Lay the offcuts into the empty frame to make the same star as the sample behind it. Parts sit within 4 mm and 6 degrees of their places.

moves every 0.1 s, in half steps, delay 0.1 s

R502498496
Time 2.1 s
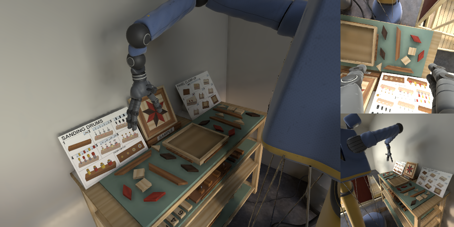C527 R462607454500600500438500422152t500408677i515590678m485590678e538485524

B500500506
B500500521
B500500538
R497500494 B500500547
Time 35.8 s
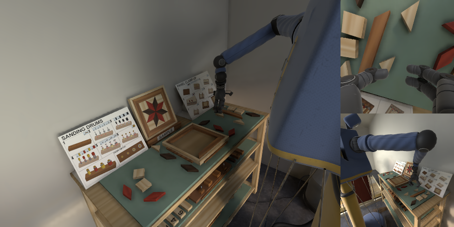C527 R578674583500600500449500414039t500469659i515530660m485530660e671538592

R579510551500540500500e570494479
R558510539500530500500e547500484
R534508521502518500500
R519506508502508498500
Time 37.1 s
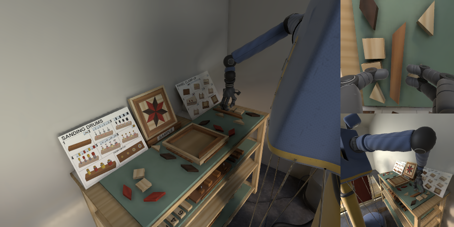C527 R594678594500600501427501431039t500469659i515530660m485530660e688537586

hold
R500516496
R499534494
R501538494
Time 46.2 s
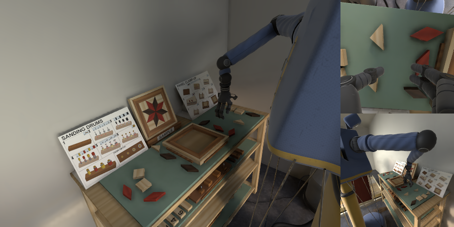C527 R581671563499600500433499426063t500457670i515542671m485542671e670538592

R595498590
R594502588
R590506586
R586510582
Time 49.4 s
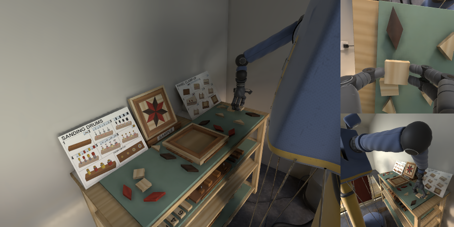C527 R613677594499600501434500425053t500460666i515536664m485536664e707537578

R427466410
R418486399498500498500
R416494397
R418498397498502500500e397500540
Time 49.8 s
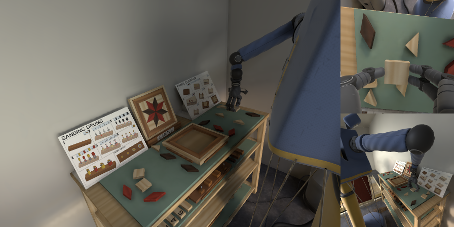C527 R598671576500600501433501426053t500460666i515536664m485536664e698537582

R418498397e389494538
R414494389e371496536
R416496389e366506530
R420498395e374510524
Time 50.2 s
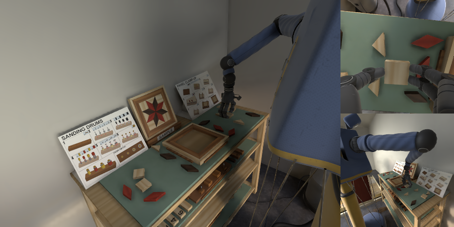C527 R581671555500600501432501426053t500460666i515536664m485536664e674538591

R420498397498502500500e365510516
R420496397
R420498397
R420498395e355518491
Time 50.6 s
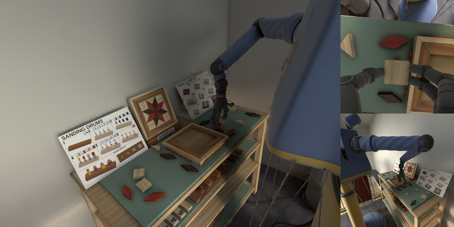C527 R564671533500600501432501427053t500460666i515536664m485536664e643540595

R422502397e354516483
R425510402500502500500e361522477
R432518412e377526471
R445522431
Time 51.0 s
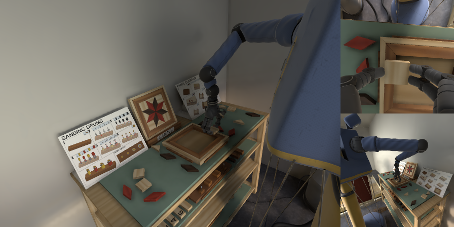C527 R547673513500600501431501428053t500460666i515536664m485536664e610544592

R463524451
R483522471
R493514487
hold
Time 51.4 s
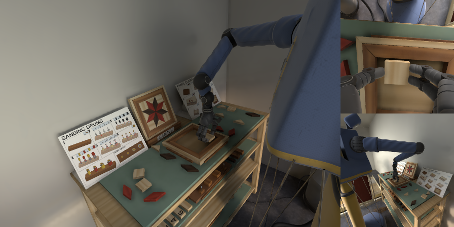C527 R540678504500600501431501428053t500460666i515536664m485536664e594549586

R502500496
hold
hold
R500510498
R500524498
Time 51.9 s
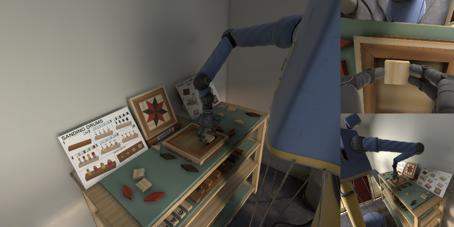C527 R540679504500600501431500428053t500460666i515536664m485536664e594550586

R502526498
R502518496t500505498i500497499m500498499
Rt500502500i500499500m500499500
R502496496502500500500t500499501i500501501m500501501
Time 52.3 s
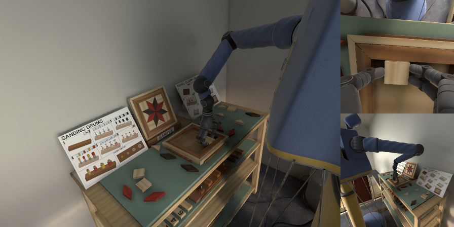C527 R540684504500600501431500428053t500460666i515536664m485536664e594553586

R502486496513500489500t500498503i500502504m500502504e452500484
R502480496524502478500t500496506i500503506m500503506
R504480502524502478500e395480455
R515488511t500500501i500502503m500502503e448462479
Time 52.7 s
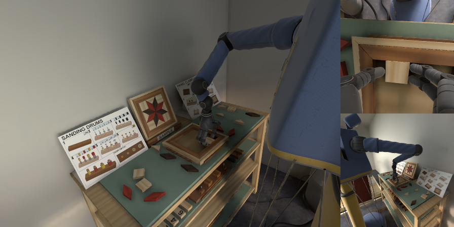C527 R541682504507599508431511428059t500458669i515539668m485539668e583553581

R526494520t500502498e492454501
R530496523e513464509
R526496520t500500499e521478512
R517496512e521494508
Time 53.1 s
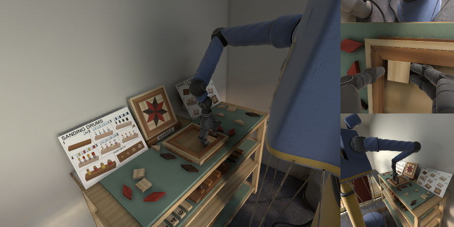C527 R545681508512598514432518430061t500458670i515541670m485541671e577545580

R511498505
hold
R500498496
R497498494
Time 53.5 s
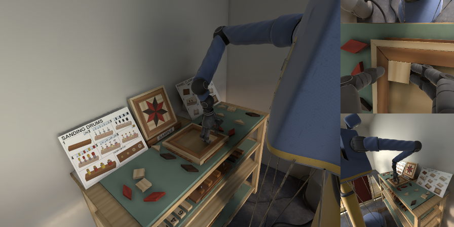C527 R547681510512598514432518429062t500457670i515542671m485542671e580544581

R495498492
hold
hold
R502496498
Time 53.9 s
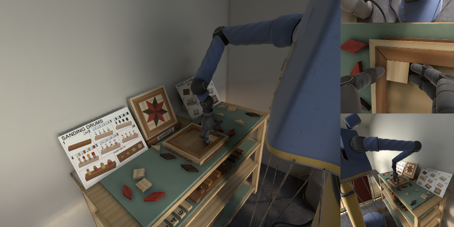C527 R546681509512598514432518429062t500457670i515541671m485542671e578544580

R502486498
R502472500i500501501m500501501
R509460513500498500500
R521456532t500499500e551460525
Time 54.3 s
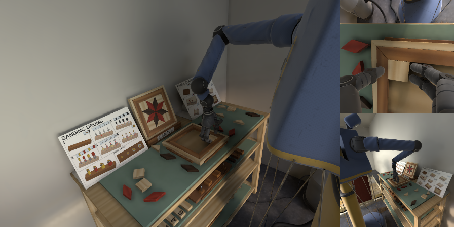C527 R547679509512598514432518429062t500457670i515541671m485542671e579543581

R536466559496498502500e590448538
R547478578494496505500
R552488586493496507500
R552496582493496507500
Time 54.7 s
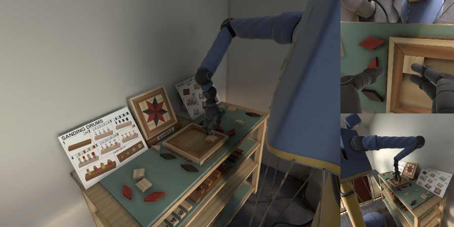C527 R553671521510599512433516428064t500457670i515543672m485543672e596534588

R546496580491496507500e663494529
R546496580491496509500e665492521
R546496582491496509500
R552496586493496509500
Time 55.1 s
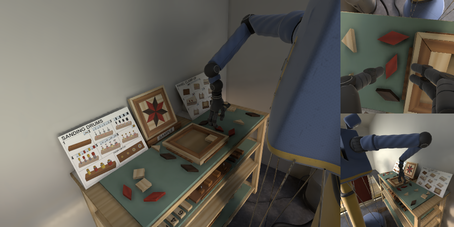C527 R563671539505600506435507425064t500456670i515542672m485543672e630532595

R557496597495496507500e660502493
R562498607496496504500e651508482
R562496609498494502500
R564498607
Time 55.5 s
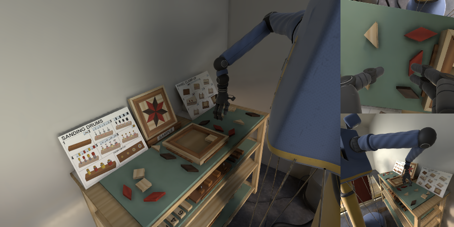C527 R575671559500600500437500422064t500456670i515542672m485543672e663533593

R560494607502496500500
R564498607502494500500
R564500607502494500500
R562502603502496500500
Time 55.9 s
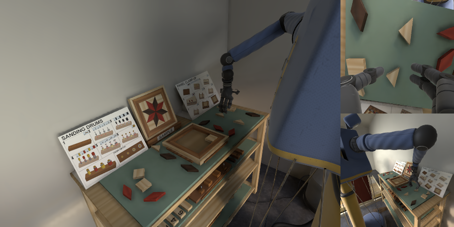C527 R588671582500600500440499420064t500456670i515542672m485543672e685535588

R557508599504496500500
R550512588504496500500
R540514569502496500500
R528514544
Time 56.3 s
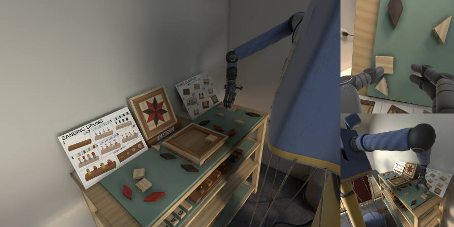C527 R600673604500600500443500418064t500456670i515542672m485543672e695536584

R514510523
R505504508
R502500500
hold
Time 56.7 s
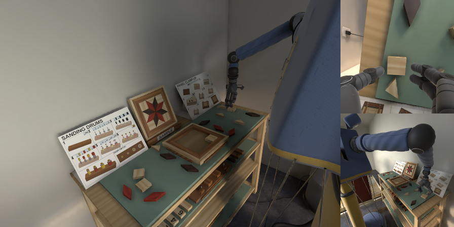C527 R604676610500600500444500417064t500456670i515542672m485543672e696536583

hold
hold
R502514498
R502530498
R502538496
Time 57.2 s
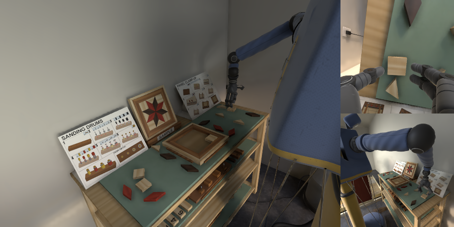C527 R605677610500600500444500417064t500456670i515542672m485543672e696537583

R500534496502500500500
R502524496
R500512498t500502498i500495494m500495494
R500506498t500506492i500495493m500495493
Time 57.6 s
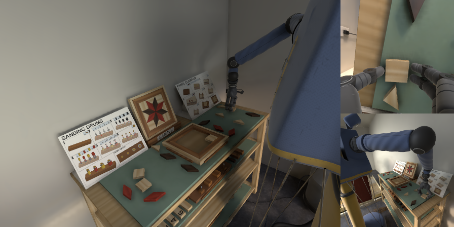C527 R605685610500600501444501417064t500456670i515542672m485543672e692538585

R502506498i500495492m500495492
R502504498i500497494m500497494
Rt500500504i500499501m500499501
Rt500502505i500498503m500498503
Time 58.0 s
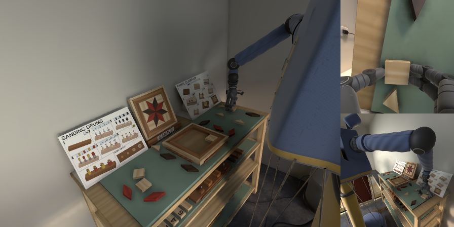C527 R605687611500600501444501417054t500460663i515537663m485537663e691538585

Rt500505504i500497503m500497503
hold
R500498496t500507497i500495497m500495497
R499492494
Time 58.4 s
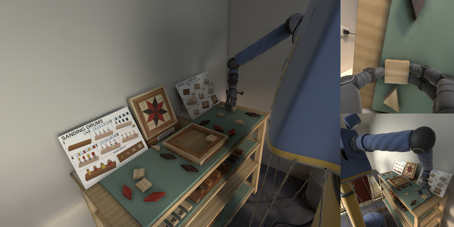C527 R605686611500600501444501417054t500460668i515537666m485537666e691538585

R499476494m500496497
R497454492i500496498
R480434478
R460426459500502500500
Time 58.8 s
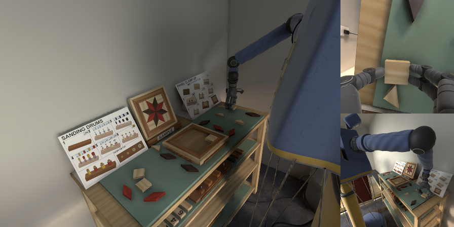C527 R604682610500600501444501417053t500461666i515536664m485536664e694537584

R434440438500504498500
R414466419498504498500
R403486410498504498500e415496532
R403494408498506500500e406498529
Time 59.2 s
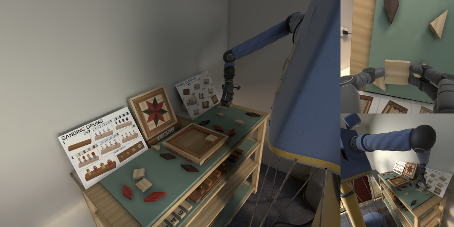C527 R592671599500600501442501418053t500460666i515536664m485536664e688536586

R403494408500506500500e402498527
R407496406500506500500e396502524
R405496406e389504520
R405498408498504502500e389508514
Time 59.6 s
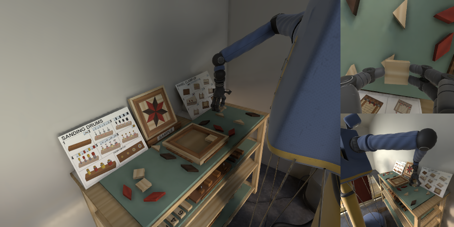C527 R571671580500600501439501421053t500460666i515536664m485536664e667536592

R405498408498506502500e388508510
R407498408498506500500e380508505
R405496408500506500500e378506501
R403496408e375512493
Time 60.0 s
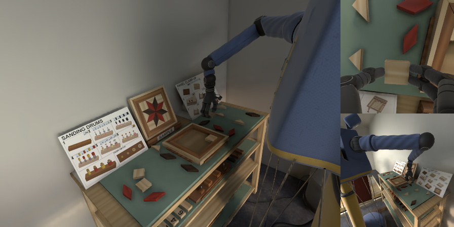C527 R551671561500600501436501424053t500460666i515536664m485536664e642537595

R405498408500504502500e378514487
R407502408498506502500e380514481
R412508414e385516476
R418516421498504500500t500507498i500497500m500497500
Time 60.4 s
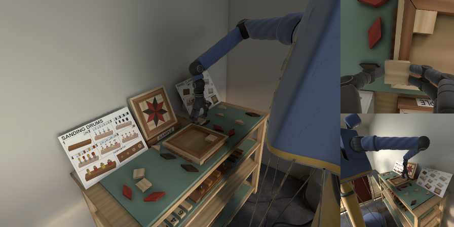C527 R531671542500600501433501426053t500460666i515536664m485536664e614539593

R436522438500504500500
R456524454
R478520474
R493514489
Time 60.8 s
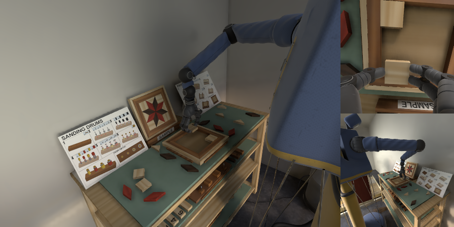C527 R517676529501600501431501428053t500461666i515537664m485537665e595543587

R500506496
R500500496500500502500
hold
hold
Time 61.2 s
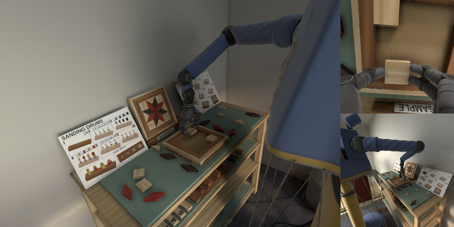C527 R516678528500600501431500428053t500461666i515537665m485537665e593545586

R502510498
R502522498
R500524500e498512498
R498518500t500504498i500497499m500497499
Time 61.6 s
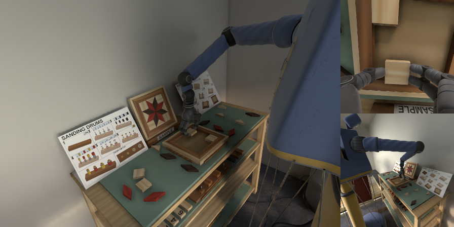C527 R515681528500600500431500428053t500461666i515537665m485537665e593547586

Rt500501500i500499500m500499500
R502496498502500498500t500499501i500501501m500501501
R500482498515500487500t500498504i500502504m500502504
R500478498526500476500t500499504i500502505m500502505
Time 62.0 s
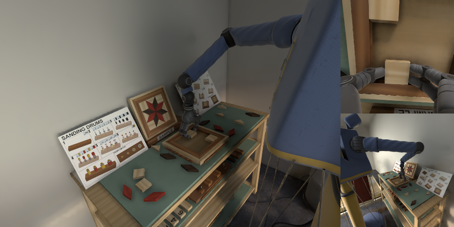C527 R515683528500600501431501428055t500460666i515538665m485538665e591548586

R504482504522500480500i500502504m500502504e408468460
R515490515511500489500i500502502e460460484
R524494526t500499499i500501501m500501501e502466504
R524496526e519486510
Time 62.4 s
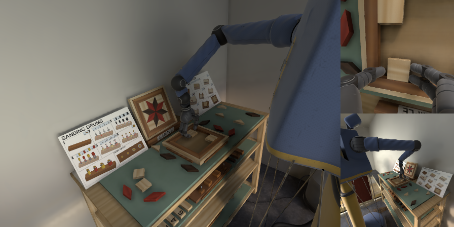C527 R517681530512598513432518429059t500459670i515541670m485541670e577541580

R522498520t500498499
R513496513502500500500t500499500
R507498505
hold
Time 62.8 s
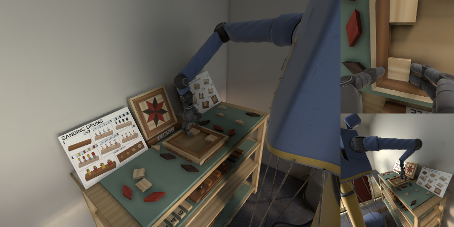C527 R521680535512598514432519429062t500457669i515542670m485542671e580539582

R498496496
R497496492
R497498492
R499498494
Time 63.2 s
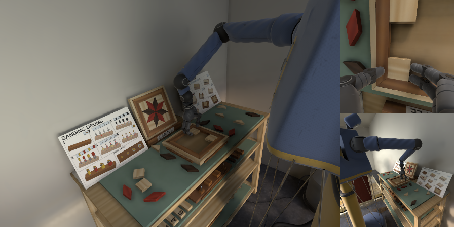C527 R521680535513598514432519429062t500457669i515542671m485542671e580539582

hold
hold
R500488498t500504495i500495492m500495492
R502480500t500505492
R513472515i500496492m500496492
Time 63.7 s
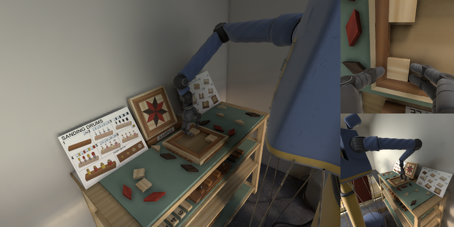C527 R520680535513598514432519429059t500458668i515540669m485540669e580539581

R529468535498496500500i500497495m500497495
R552474566494492503500t500501498e602478543
R570484588491490507500t500501498i500498499m500498499e635474550
R577492597489490509500t500502498e649476545
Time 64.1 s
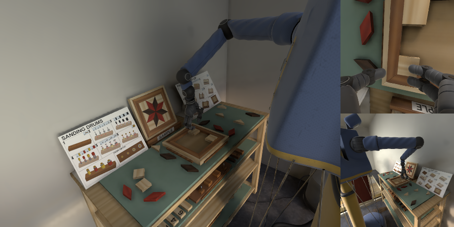C527 R526674542511598513434517427049t500463661i515534660m485534660e591535586

R575494594487490509500t500500503i500498500m500498500e656482536
R575496598487490509500t500501500i500500501m500500501e659496528
R580498601489490511500m500501500e664504519
R582496605493488509500i500501500m500501500e658514510
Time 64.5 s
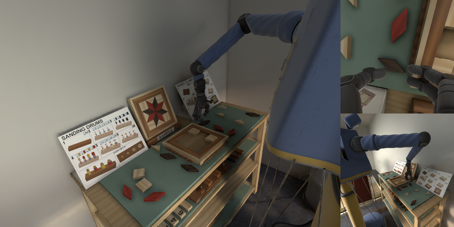C527 R542674563504600504439506421047t500464661i515533660m485533660e623531594

R584496607496488504500
R584496607498488502500
R580494607500490502500e603518489
R582498605502490500500e589516488
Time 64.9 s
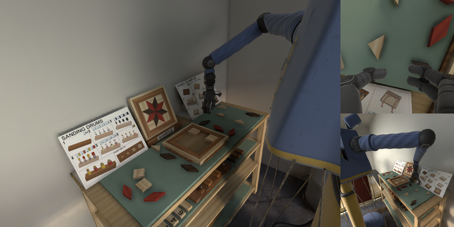C527 R559674586500600500446500416047t500465659i515534660m485534660e653533594

R584498607502488498500e575508487
R580500603502488500500e561502488
R577506599502490500500e549504489
R568510586502490500500
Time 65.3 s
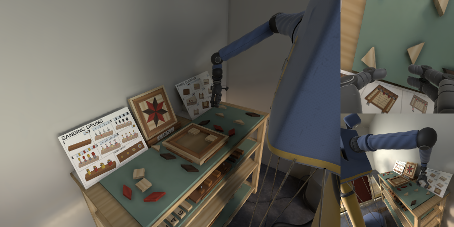C527 R576674609500600500454500411047t500465659i515534660m485534660e670534592

R554510567502492500500
R536508543
R518506520502498498500
R507502505
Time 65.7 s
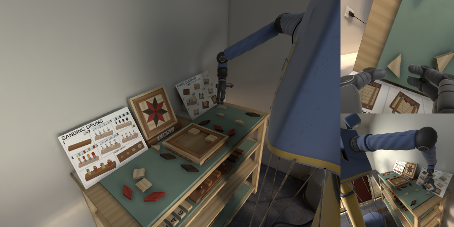C527 R588677624500600499458499409047t500465659i515534660m485534660e677535590

hold
hold
hold
hold
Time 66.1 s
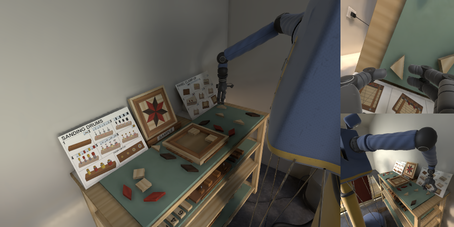C527 R589678625501600500459500409047t500465659i515534660m485534660e677536590

R500496498
R498496498
hold
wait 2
R502514496
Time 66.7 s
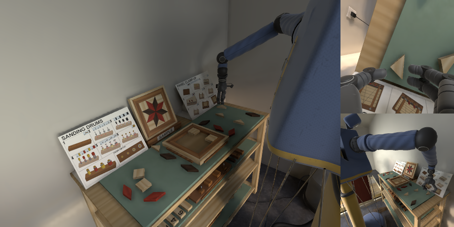C527 R589678625501600500459500409047t500465659i515534660m485534660e676536590

R500532496
R500538498
R500530498t500503500i500496500m500496500
R502516496502500502500t500511500i500488500m500488500e496516500
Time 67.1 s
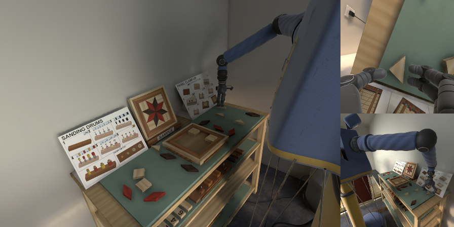C527 R589683625501600500459500409047t500465659i515534660m485534660e673537591

R504504496e500512500
Rt500505499i500495500m500495500e500506500
Rt500499498i500499499m500499499
R500498498t500502497i500498498m500498498
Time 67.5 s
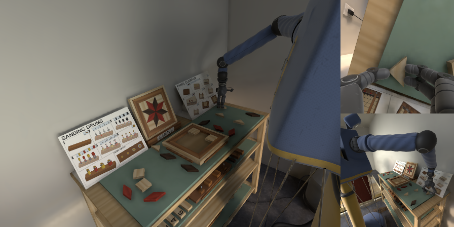C527 R589686625500600501459501409032t500471660i515526661m485526661e674539591

Rt500504497i500496498m500496498
Rt500506497m500496498
R500492496t500507498i500495499m500494499
R502488496m500494498
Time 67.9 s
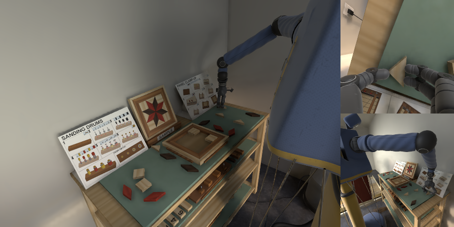C527 R589686625500600501459501409032t500471658i515526660m485525660e674539591

R500472496i500494498
R497456492500496500500
R490438477500484500500
R480430460500470500500
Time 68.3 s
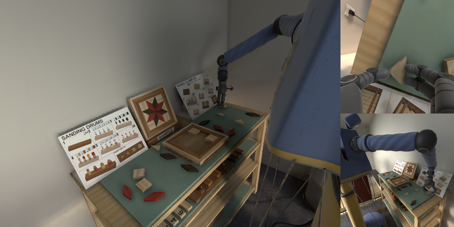C527 R588681625500600501460501408032t500471659i515525660m485525660e676538590

R468444437500454498500
R456466420500440498500
R454486410498430498500
R454496410498428498500e463496509
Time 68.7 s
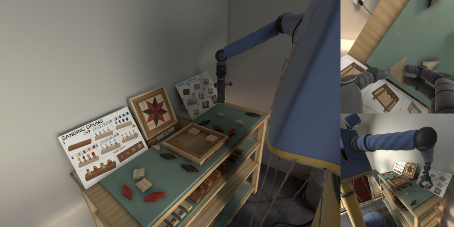C527 R582670613500600501490501401032t500471659i515525660m485525660e677536590

R453498408498430500500e453494512
R453498406500430500500
R453496408500430500500
R453496408498430500500
